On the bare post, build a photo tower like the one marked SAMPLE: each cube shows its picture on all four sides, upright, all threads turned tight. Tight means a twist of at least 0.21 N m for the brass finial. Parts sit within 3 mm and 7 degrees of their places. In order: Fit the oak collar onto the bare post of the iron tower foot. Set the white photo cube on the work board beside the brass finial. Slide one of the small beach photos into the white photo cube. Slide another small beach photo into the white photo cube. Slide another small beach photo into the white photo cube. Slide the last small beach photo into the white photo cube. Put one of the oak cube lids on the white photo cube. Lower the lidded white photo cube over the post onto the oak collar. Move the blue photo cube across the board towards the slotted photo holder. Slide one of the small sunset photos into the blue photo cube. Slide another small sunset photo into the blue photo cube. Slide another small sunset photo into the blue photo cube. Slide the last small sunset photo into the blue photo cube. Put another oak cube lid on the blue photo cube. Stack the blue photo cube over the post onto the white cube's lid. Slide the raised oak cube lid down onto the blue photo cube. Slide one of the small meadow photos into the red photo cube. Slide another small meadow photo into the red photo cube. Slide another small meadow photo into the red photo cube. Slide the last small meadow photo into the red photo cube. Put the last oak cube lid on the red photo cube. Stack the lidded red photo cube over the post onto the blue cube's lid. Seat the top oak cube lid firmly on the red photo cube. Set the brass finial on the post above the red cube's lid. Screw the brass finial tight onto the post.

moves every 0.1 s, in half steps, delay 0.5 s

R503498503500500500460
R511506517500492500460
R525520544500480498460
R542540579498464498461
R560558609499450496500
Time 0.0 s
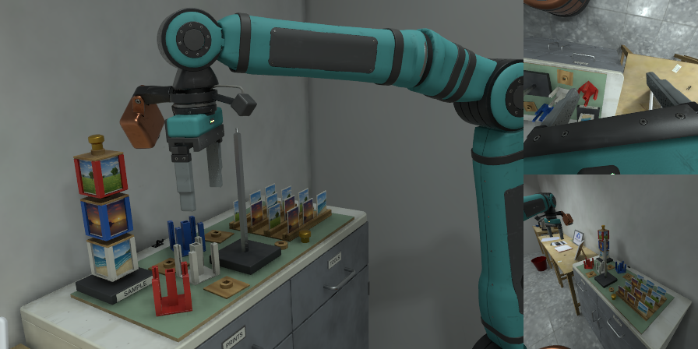C515 R472561432500600500476500403110

R570570630499440494500
R576576641501434494500
R575580645501432494500
R573580647501432494500
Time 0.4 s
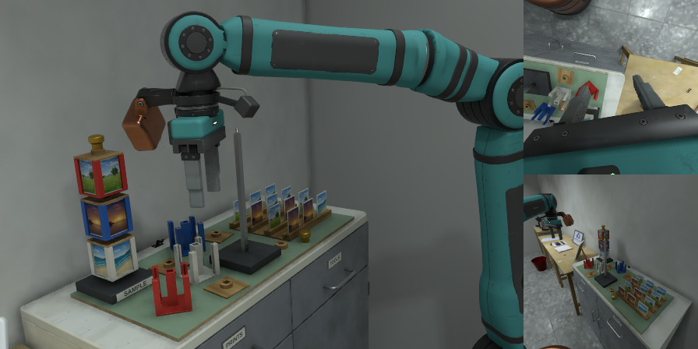C515 R474563435501600500481500402060

R570580650503430495500
R564582651503430495500
R559582654505428495500
R551584654505428495500
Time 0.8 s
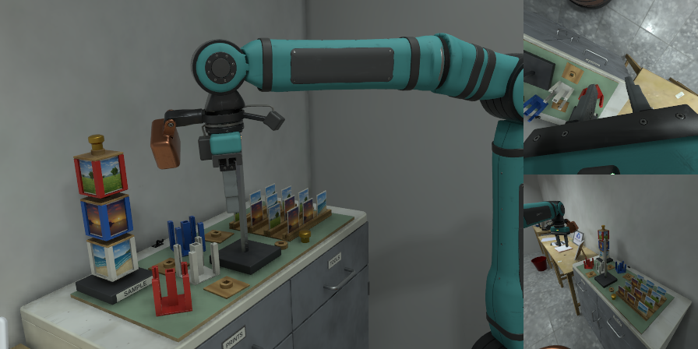C515 R483573454504600500511500401046

R546584657505428495500
R538584657507428495500
R531584660507428495500
R525584661507428495500
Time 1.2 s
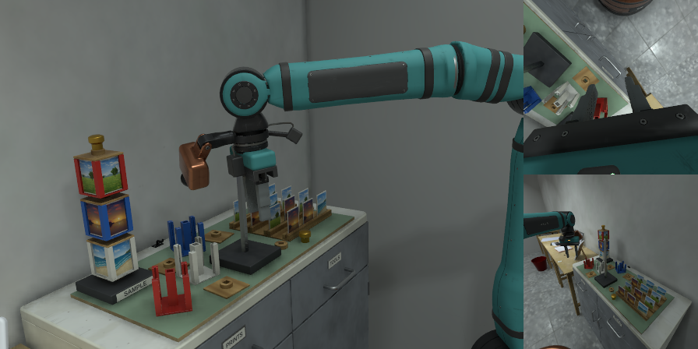C515 R493586476506600503546500411046

R519584661509428496500
R514584663509428498500
R510580655509430498500
R508574645509434498500
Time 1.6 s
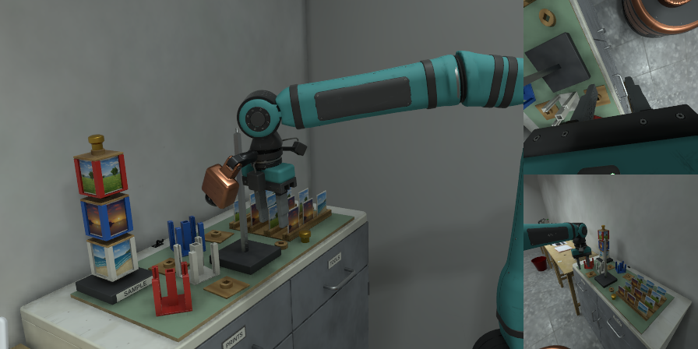C515 R499599499506600507575500434046

R506564624508444500500
R503548599506456499500
R502532566504470501500
R500516537
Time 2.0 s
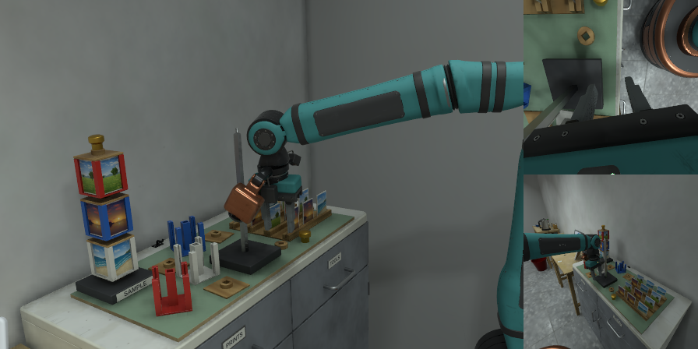C515 R502612523504599512594500466046

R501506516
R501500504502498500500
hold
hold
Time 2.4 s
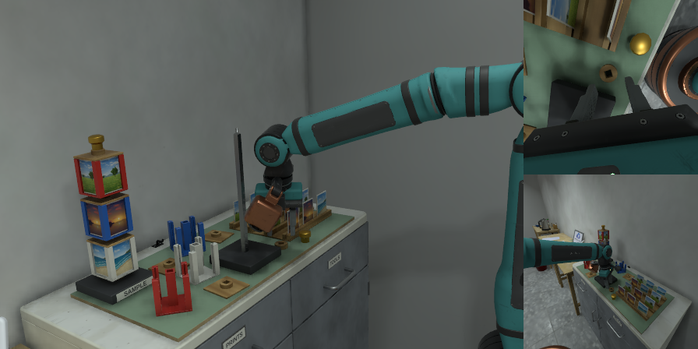C515 R503621542501599516600500494046

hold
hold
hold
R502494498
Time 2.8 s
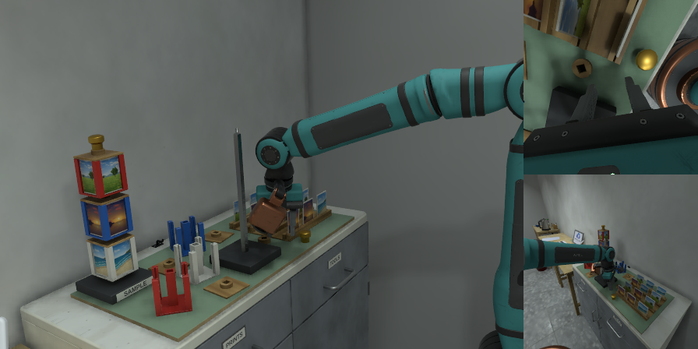C515 R503623545500599517600500499046

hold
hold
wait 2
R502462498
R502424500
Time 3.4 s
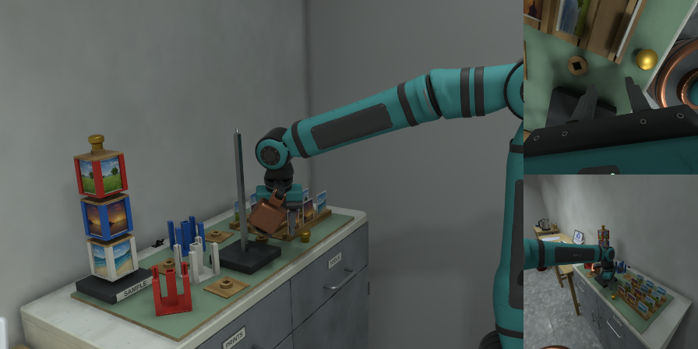C515 R503623545500599517600500499046

R502374500
R502342498
R500322498
R502312498
R502308498
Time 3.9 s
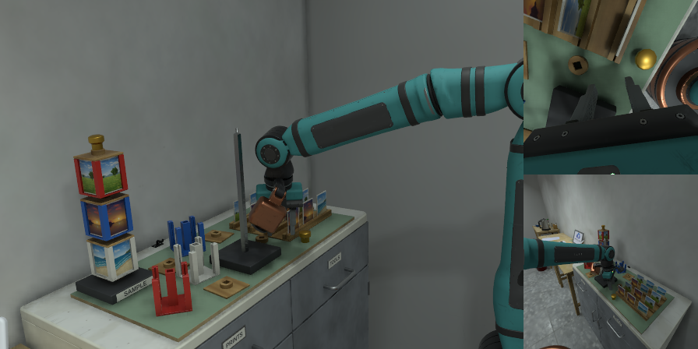C515 R503621545500599517600500499046

R502308500
R502308500500504500500
R502314500500512500500
R500338502500532500500
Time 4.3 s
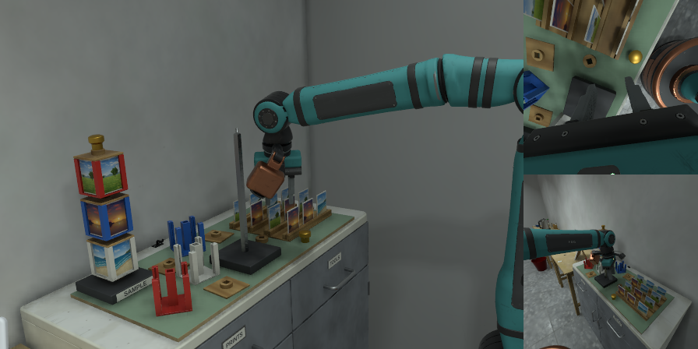C515 R503599545500599517600500499046

R497374505500556498500
R492438510500588498500
R489500512500614498500
R486562516500630500500
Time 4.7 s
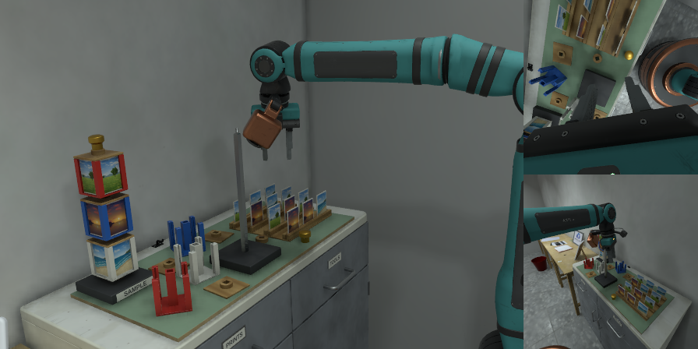C515 R503570545500599517600501499046

R484604515500634500500
R484634515500628500500
R480652516500620500500
R478666518500604500500
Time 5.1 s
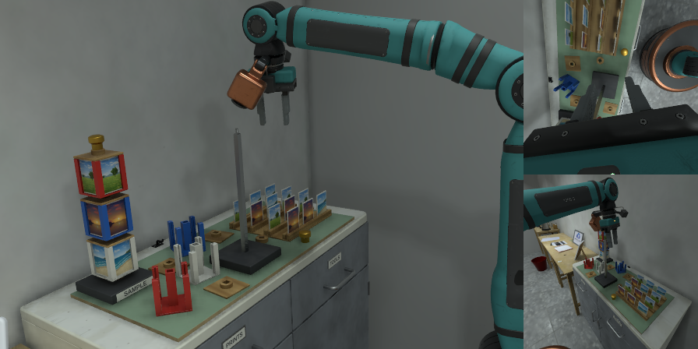C515 R502552546505599516595500470046

R475674519500588500500
R475680519500568500500
R475680519500552500500
R475672519500534500500
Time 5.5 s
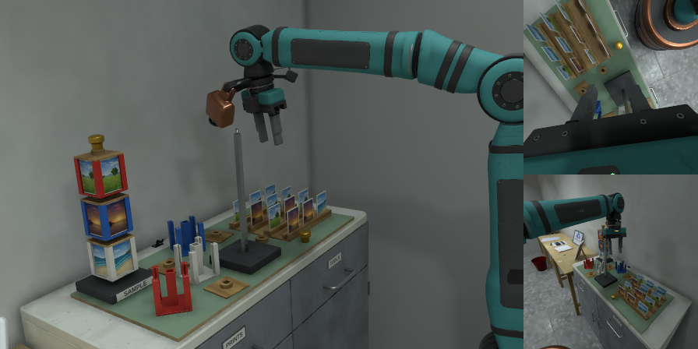C515 R499567548514599509555500417046

R477658520502520500500
R482628517502510500500
R487598512
R492558507
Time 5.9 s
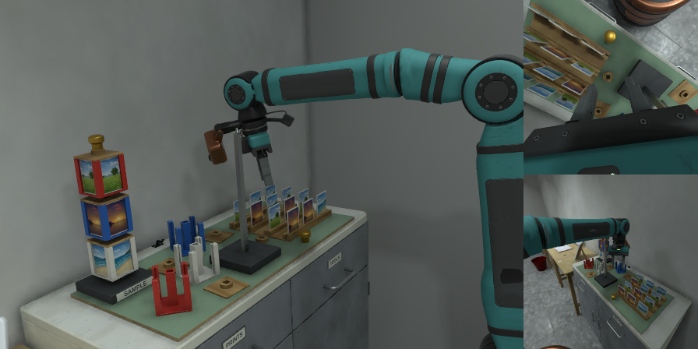C515 R495593552517599502512499401046

R497530503
hold
hold
hold
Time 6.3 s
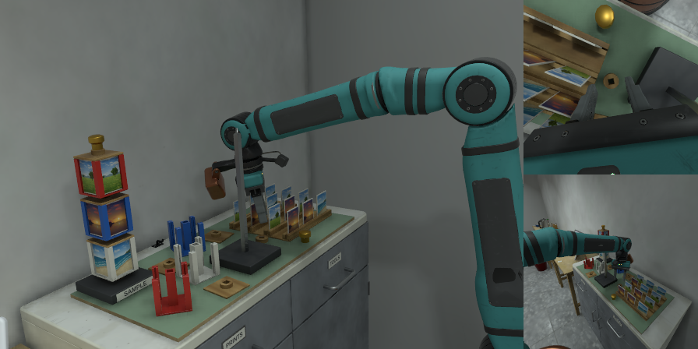C515 R492617555518598500500500400046

R500516498
R501530496
R501540496
R500538498
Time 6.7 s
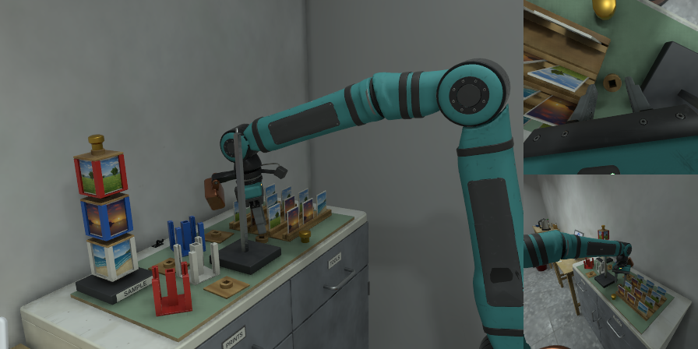C515 R491623555517598500500500400046

R502526498
R502522498498500502497
hold
R503522497496500501497
hold
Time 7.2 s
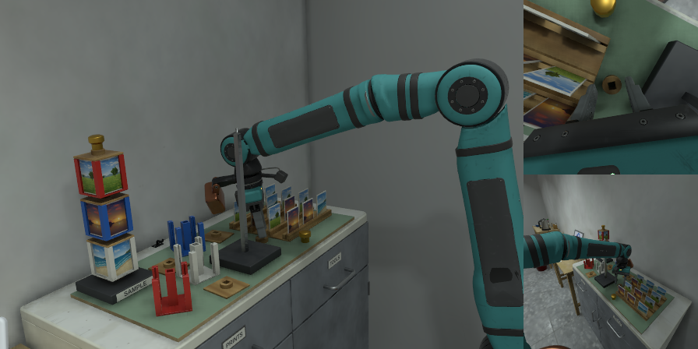C515 R491626555518598500500500400046

R501522494494500501497
hold
R502520492492502500497
hold
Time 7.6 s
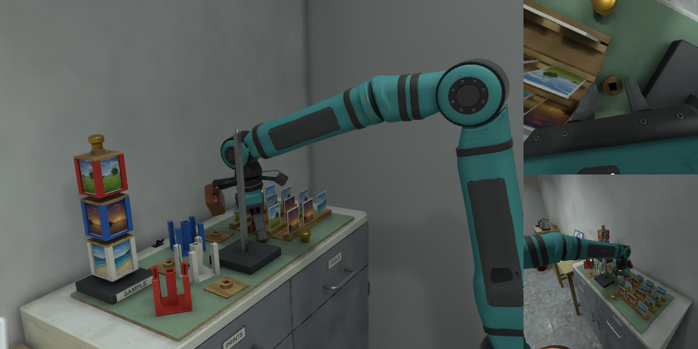C515 R491627556517599502500502400043

R502520490492500500497
R502520492492500500500
R502520490
hold
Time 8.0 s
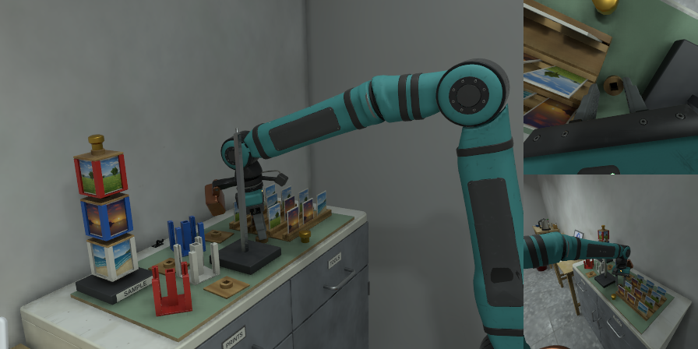C515 R491627556517598503501503400040

hold
hold
hold
hold
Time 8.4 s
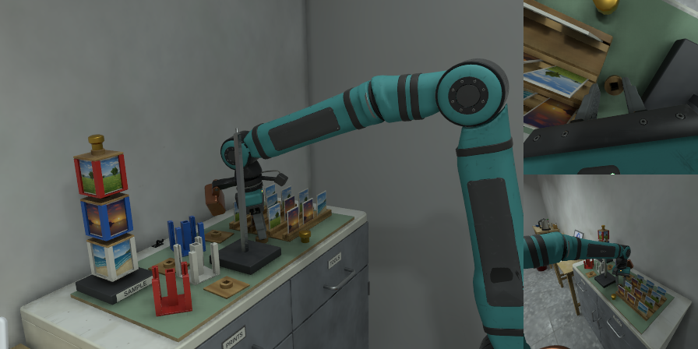C515 R491627556517598504500504400037

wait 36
R500498498500500500500
hold
R500498498500500500497
R501498496498500502497
hold
R502496498498500502497
R502496498498500502514
hold
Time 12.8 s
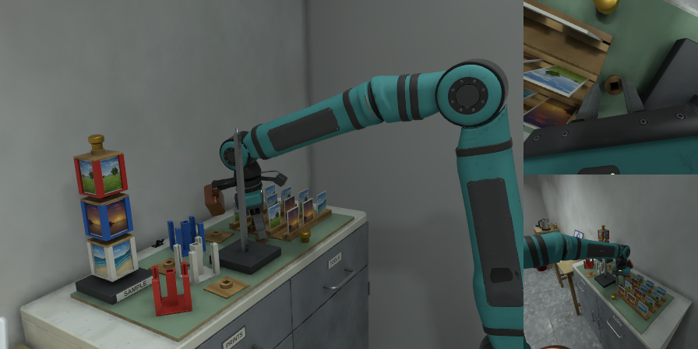C515 R491627556518598505500505400035

R502496498500500500500
hold
hold
hold
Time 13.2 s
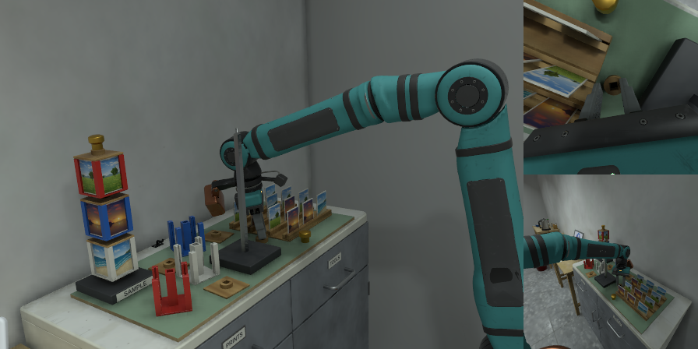C515 R491627556518598504500504400029

hold
hold
hold
hold
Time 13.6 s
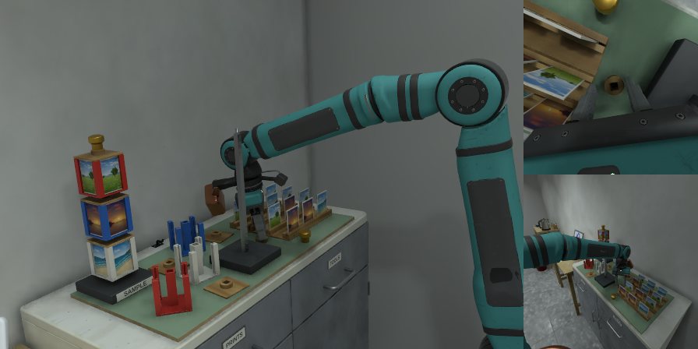C515 R491627556518598504500504400046

hold
R501482494492500500500
R502464492491498502500
R501444494491492502500
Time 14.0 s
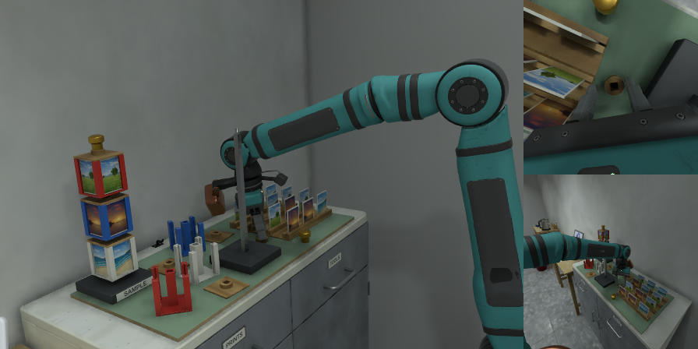C515 R491627556518598504500504400046

R503436497496484501500
R503456497498462502500
R503488497498440502500
R501520496495422503500
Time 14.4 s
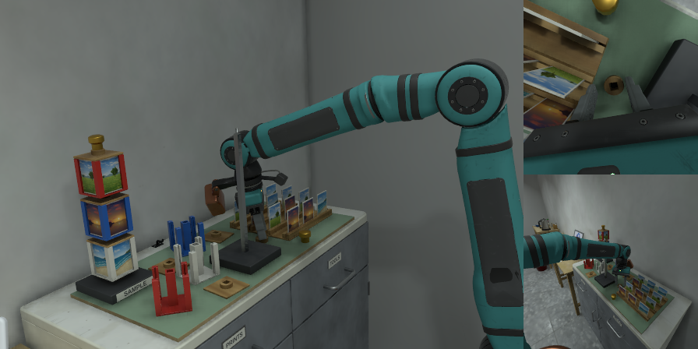C515 R491626556518598502500502400046

R501538494496416501500
R501540496496424501500
R501532494498440502500
R501520496498462502500
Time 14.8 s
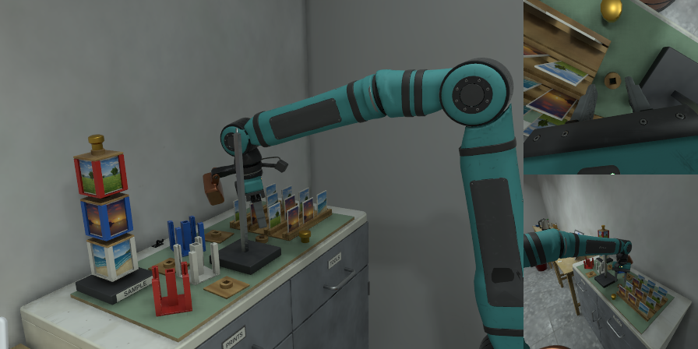C515 R491619556517599501511499401046

hold
R500502498500492500500
hold
hold
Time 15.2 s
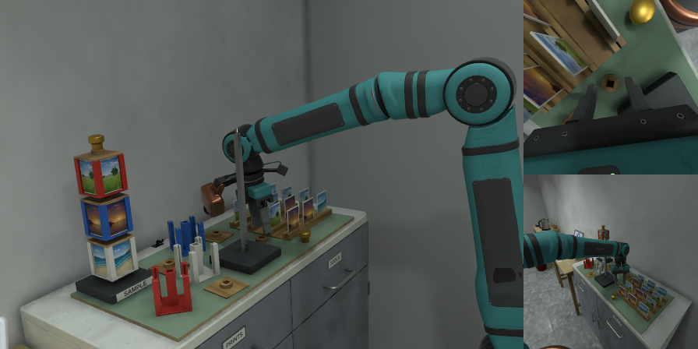C515 R491624555515599505550497413046

hold
R500514502504500501500
R499528504508500500497
R501528504
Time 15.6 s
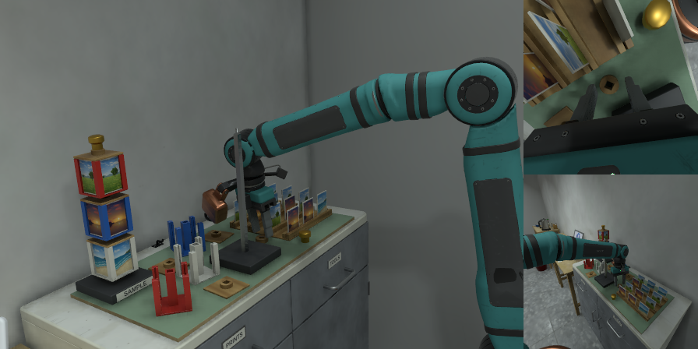C515 R491626555513599506560497420046

R501518504506500499497
hold
R502500500502500500497
hold
R500498498500500500497
